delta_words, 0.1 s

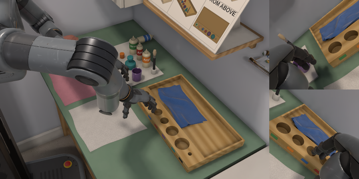R 3 884 812, -1 100 0, 86 1 51, 87, tips 17 -5 124, 28 97 126, 6 99 124, -17 99 121. L -91 888 987, 1 100 1, -88 1 -47, 87, tips 17 5 124, 28 -99 125, 6 -99 124, -17 -99 121. Camera 991, -1 69 72, 100 1 0

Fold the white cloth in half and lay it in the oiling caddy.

R left 8 down 3 near 2 cw 2 open 1t500500500i501505498m500500500r500500500 L left 11 down 2 near 1 tipaway 0 open 1t500500500i501500500m500500500r500500500
